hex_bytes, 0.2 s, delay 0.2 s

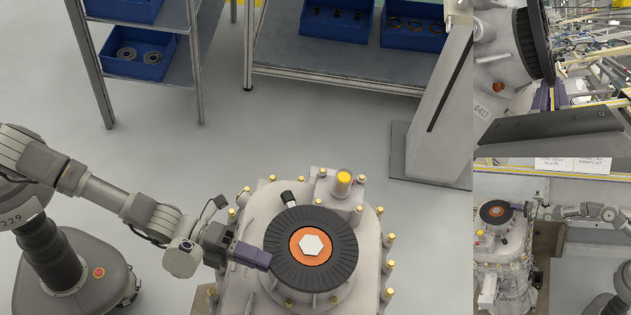R 53 965 440, 92 0 -38, 0 -100 0, 13. Camera 2308, 0 81 58, 100 0 0

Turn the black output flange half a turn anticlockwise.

8098027F78007FF8009E7
